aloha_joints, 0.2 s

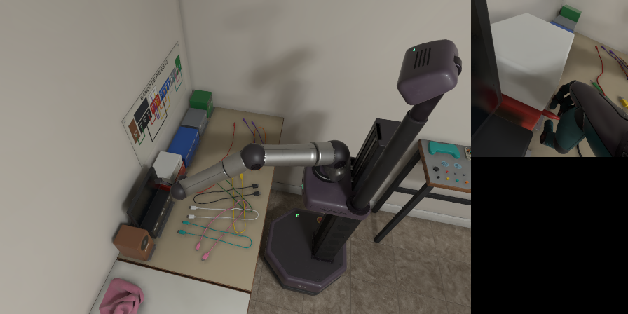R joints -25 78 -7 43 -38 65 138, 734 133 31, 31 0 -95, -1 -100 0, 11, tips 15 29 106, 18 64 108, 7 44 67, -10 42 59, -22 41 53. Torso joints 737. Base. Camera 287 806 1220, 14 -61 -78, -97 -23 0
[-0.436, 1.359, -0.119, 0.756, -0.659, 1.140, 2.411, 0.11, 0.015, 0.029, 0.106, 0.018, 0.064, 0.108, 0.007, 0.044, 0.067, -0.010, 0.042, 0.059, -0.022, 0.041, 0.053, 0.737, 0.000, 0.000, 0.000]

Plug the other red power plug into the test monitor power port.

[-0.437, 1.353, -0.119, 0.763, -0.659, 1.139, 2.412, 0.11, 0.018, 0.029, 0.106, 0.018, 0.064, 0.108, 0.007, 0.044, 0.073, -0.010, 0.042, 0.063, -0.022, 0.041, 0.056, 0.737, 0.000, 0.000, 0.000]
